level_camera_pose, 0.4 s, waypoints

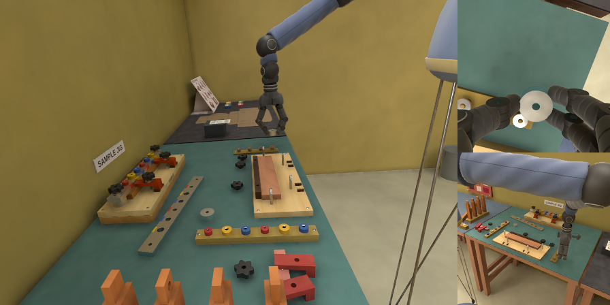R 168 344 1134, 0 100 1, 99 0 16, 29, tips 0 -26 176, 15 26 178, -15 25 178. Camera 426, -3 36 93, 100 9 0
R542586533500600501599500516029t500500500i500500500m500500500

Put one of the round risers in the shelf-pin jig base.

R534581512501600500599499516014t500511496i500491497m500491497
